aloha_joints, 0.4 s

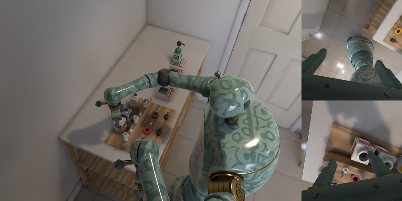R joints 78 27 -73 71 109 -112 57, 576 -192 154, 0 0 -100, 34 -94 0, 71. L joints 143 53 -109 123 160 -112 103, 350 218 408, 0 0 -100, 0 -100 0, 110. Torso joints 346. Base. Camera 300 562 1292, 7 -63 -77, -99 -15 3
[2.496, 0.917, -1.896, 2.152, 2.788, -1.952, 1.800, 1.00, 1.364, 0.476, -1.280, 1.233, 1.895, -1.954, 1.002, 0.65, 0.346, 0.000, 0.000, 0.000]

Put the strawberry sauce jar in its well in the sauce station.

[2.496, 0.917, -1.896, 2.152, 2.788, -1.952, 1.800, 1.00, 1.336, 0.525, -1.236, 1.264, 1.892, -1.979, 0.673, 0.65, 0.346, 0.000, 0.000, 0.000]
